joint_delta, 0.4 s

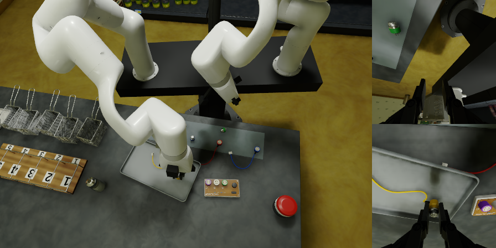R joints 150 -39 -123 114 -55 47 -114, 575 -147 56, 17 -4 -99, 15 99 -1, 18. L joints 30 8 23 125 -10 72 -10, 301 55 112, -15 40 -91, -93 -36 0, 32. Camera 786 -54 801, -47 -8 -88, -2 100 -8

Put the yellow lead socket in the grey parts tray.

R512488490496485493512483 L500499500501500500499500
